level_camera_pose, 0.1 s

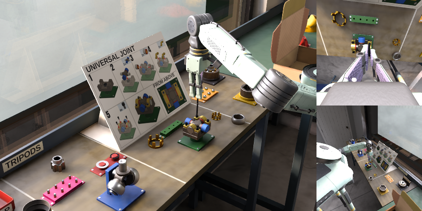R 137 703 1351, 0 100 0, 53 0 85, 4. Base. Camera 876, 0 49 87, 100 0 0
R534676588500600500553500585004 B500500500

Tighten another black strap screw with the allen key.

R534676588500600500507500600000
